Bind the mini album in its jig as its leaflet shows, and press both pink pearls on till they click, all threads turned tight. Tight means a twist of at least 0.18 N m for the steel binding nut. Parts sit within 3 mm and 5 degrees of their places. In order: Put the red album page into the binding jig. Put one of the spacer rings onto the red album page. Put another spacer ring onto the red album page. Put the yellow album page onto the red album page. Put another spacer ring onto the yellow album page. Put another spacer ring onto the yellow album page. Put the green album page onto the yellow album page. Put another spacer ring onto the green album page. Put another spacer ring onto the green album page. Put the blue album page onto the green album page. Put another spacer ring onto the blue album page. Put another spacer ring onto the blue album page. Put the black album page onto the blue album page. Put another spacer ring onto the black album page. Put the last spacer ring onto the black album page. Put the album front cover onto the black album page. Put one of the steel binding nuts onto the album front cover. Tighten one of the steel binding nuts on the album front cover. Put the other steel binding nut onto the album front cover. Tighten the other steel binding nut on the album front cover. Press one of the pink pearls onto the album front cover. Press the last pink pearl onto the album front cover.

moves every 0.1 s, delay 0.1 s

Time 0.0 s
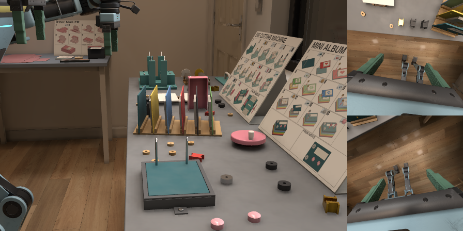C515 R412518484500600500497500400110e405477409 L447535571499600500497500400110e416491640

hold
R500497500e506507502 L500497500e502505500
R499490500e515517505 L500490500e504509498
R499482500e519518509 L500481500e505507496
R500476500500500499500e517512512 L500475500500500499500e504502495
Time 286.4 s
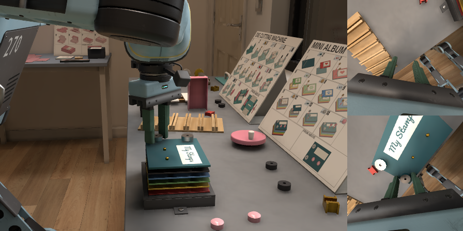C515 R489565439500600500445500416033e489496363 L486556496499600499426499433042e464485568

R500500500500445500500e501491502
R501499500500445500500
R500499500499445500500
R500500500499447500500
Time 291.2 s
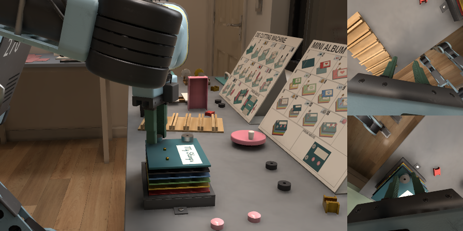C515 R489565439500600500535500594033e487507361 L486556496499600499426499433042e464485568

R500500500500445500500e502491501
R500500500500445500500
R500500500500445500500
R500500500499445500500
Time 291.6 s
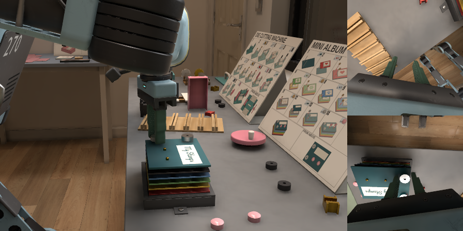C515 R489565439500600501454499589033e488504361 L486556496499600499426499433042e464485568

R500500500500445500500e502491502
R500500500500445501500
R500499500500445500500
R500500500500445500500
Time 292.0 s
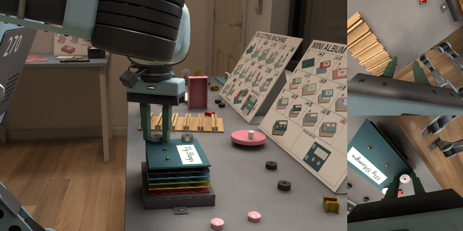C515 R489565439499600500403499525033e489500362 L486556496499600499426499433042e464485568

R500500500500445500500e502491502
R500500500500445500500
R500500500500445500500
R500500500500445501500
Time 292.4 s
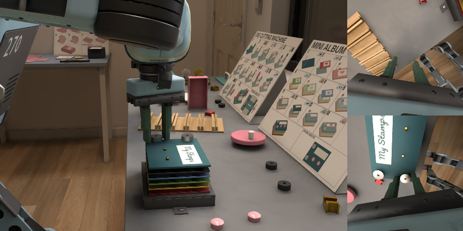C515 R489565439500600500416500445033e489497362 L486556496499600499426499433042e464485568

R500500500499445501500
R500500500499445500500e502492503
R501500500500445500500
R500499500500445500500
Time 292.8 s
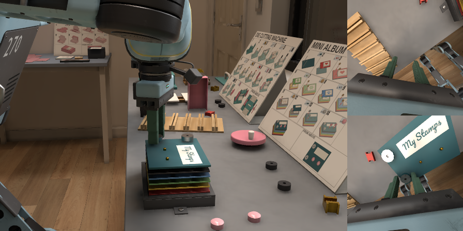C515 R489565439499600500484500401033e490495363 L486556496499600499426499433042e464485568

R500500500500445500500
R500500500500444500500e501492502
R500500500500445500500
R500500500500446500500
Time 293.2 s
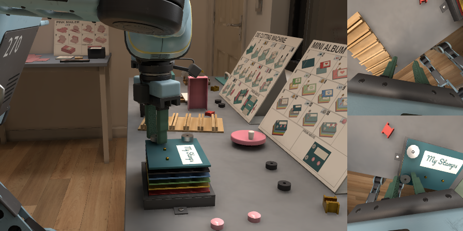C515 R490565439500600500562500422033e490492364 L486556496499600499426499433042e464485568

R500500500500455500500
R500500500499466500500
R500500500499481500500
hold
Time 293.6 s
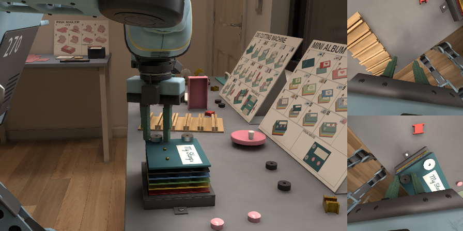C515 R489565439500600500598500478033e490490364 L486556496499600499426499433042e464485568

R500500500
R500500500500500500500
hold
hold
R500500500500506500467
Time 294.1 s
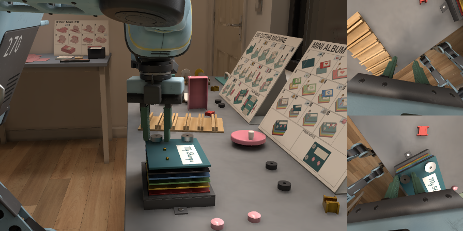C515 R489565439500600500599500484033e490490364 L486556496499600499426499433042e464485568

R500500500500514500500
R500500500501531500500e499501499
R500500500501547500500
R500500500500553500500
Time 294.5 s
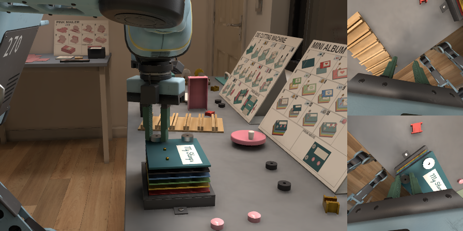C515 R490565439500600500592500460024e490491364 L486556496499600499426499433042e464485568

R500500500500555500500
R500500500501555499500e499505498
R500500500501555499500
R500500500501555499500
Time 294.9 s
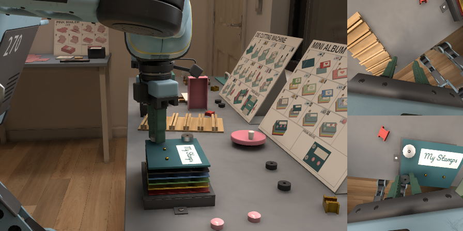C515 R490565439500600500534500406023e490493363 L486556496499600499426499433042e464485568

R500500500501555499500e499505499
R500500501501555499500
R500500501501555499500
R500500501501555499500e499506498
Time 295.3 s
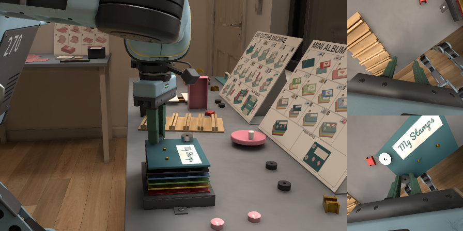C515 R490565439500600499453500412023e490496363 L486556496499600499426499433042e464485568

R500500501501556499500
R500500501501556499500
R500500501501555499500e499505499
R501500501501555498500
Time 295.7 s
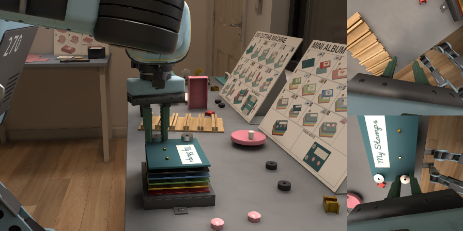C515 R489565438499600499403499476023e489499362 L486556496499600499426499433042e464485568

R501500501500555498500
R501500501500555498500
R501500501500555498500e499506500
R501500501500555498500
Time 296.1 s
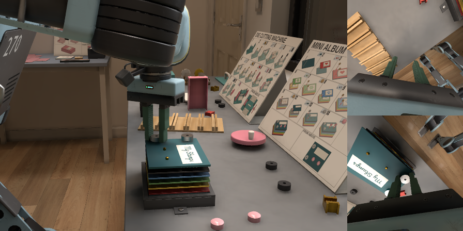C515 R489565439499600499417500555023e488502362 L486556496499600499426499433042e464485568

R501500501500555498500
R501500500500555499500e498507499
R501500500500556499500
R501500500500556499500
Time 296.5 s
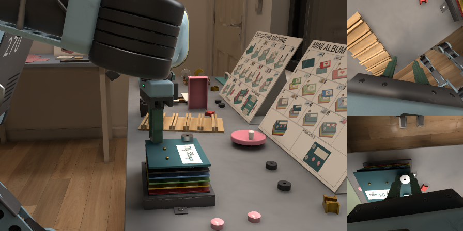C515 R489565439499600499485501599023e488505362 L486556496499600499426499433042e464485568

R501500500500555499500
R501500500500555499500e499506500
R501500500500553499500
R501500500500545499500
